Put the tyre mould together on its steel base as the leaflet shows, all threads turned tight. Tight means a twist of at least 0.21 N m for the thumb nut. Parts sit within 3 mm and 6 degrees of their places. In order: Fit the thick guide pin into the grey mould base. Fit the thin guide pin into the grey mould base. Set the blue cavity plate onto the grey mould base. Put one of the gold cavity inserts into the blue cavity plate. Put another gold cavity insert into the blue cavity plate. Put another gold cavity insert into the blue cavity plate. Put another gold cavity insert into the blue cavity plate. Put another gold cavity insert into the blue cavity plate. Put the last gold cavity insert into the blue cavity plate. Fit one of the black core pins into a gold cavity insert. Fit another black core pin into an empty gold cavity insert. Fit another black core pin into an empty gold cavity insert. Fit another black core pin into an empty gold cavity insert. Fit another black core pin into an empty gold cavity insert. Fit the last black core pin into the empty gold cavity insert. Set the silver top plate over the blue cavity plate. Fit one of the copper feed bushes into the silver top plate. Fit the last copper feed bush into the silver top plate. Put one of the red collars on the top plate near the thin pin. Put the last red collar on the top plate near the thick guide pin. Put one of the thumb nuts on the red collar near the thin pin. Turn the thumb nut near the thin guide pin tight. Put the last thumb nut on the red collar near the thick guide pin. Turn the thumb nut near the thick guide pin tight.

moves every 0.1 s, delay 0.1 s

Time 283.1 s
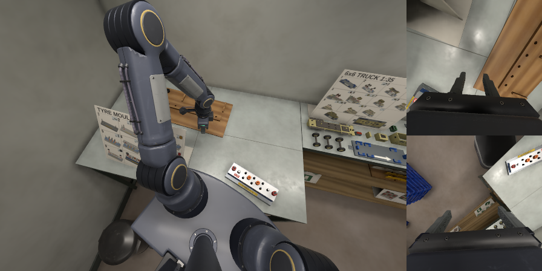C562 R638609246500600500438500579110e575533203 L497673355500600500498500600040e463547334 E535561

L457499535501482500500
L457499532500483500500
L455500530500483501500
L455500527500484501500
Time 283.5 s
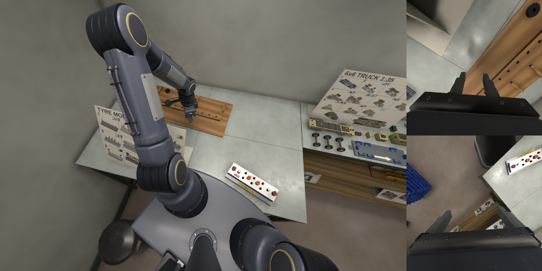C562 R638609246500600500438500579110e575533203 L478673370501600500472500596040e454549334 E535561

L451499525501484500500
L450499523501485500500
L451500522500486500500
L452501521500487500500
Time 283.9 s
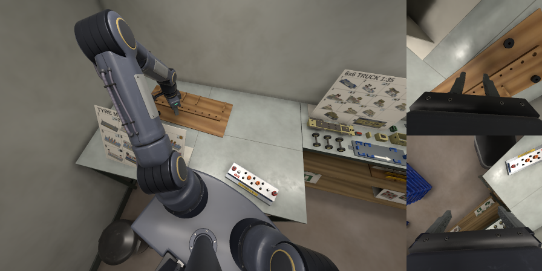C562 R638609246500600500438500579110e575533203 L458673382500600500450500587040e446552335 E535561

L450502521500488500500
L455506519501491500500
L461512516501493501500
L473515511
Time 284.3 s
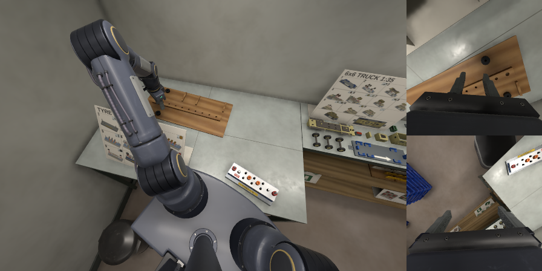C562 R638609246500600500438500579110e575533202 L438675391501600500436500577040e439558338 E535561

L488515505500499500500
L496509501
hold
hold
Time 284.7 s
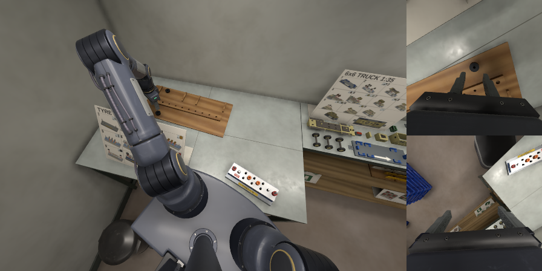C562 R638609246500600500438500579110e575533202 L430681395500600500433500574040e436565341 E535561

hold
hold
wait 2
L501499498
hold
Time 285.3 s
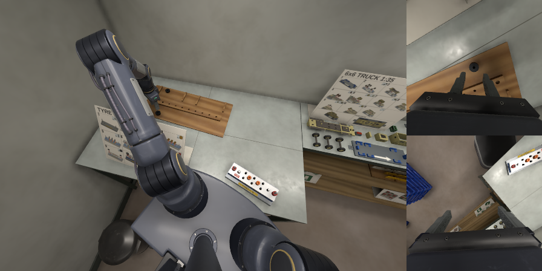C562 R638609246500600500438500579110e575533203 L430681395500600500433500575040e436565341 E535561

hold
hold
L500504499
L500511499
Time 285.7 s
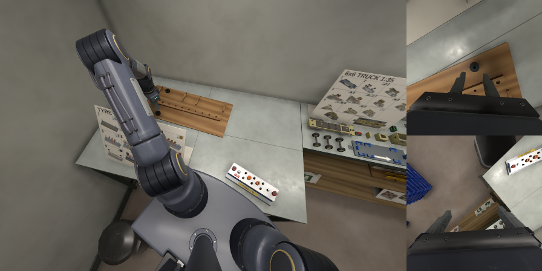C562 R638609246500600500438500579110e575533203 L430681394500600500433500575040e436564341 E535561

L500520498
L500526498
L499527498
L499523499
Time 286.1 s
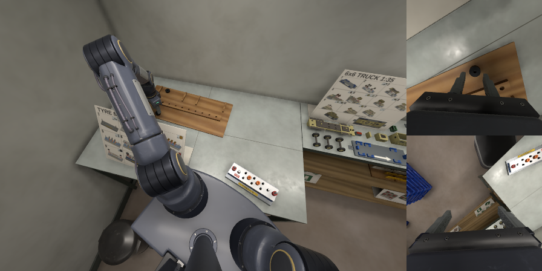C562 R638609246500600500438500579110e575533203 L430690394500600500433500575040e436569345 E535561

L500515499
L500508499
L500503499
hold
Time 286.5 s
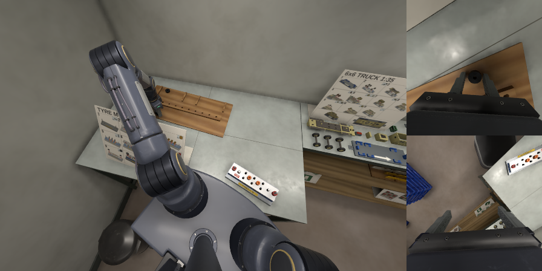C562 R638609246500600500438500579110e575533202 L430697394500600500433500575040e435575348 E535561

hold
L500499499500500500460
hold
hold
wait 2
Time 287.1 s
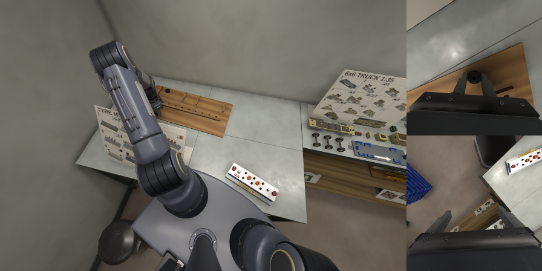C562 R638609246500600500438500579110e575533202 L430697394500600500433500575031e435575348 E535561

hold
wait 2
L501491499
L501481499
L504467498
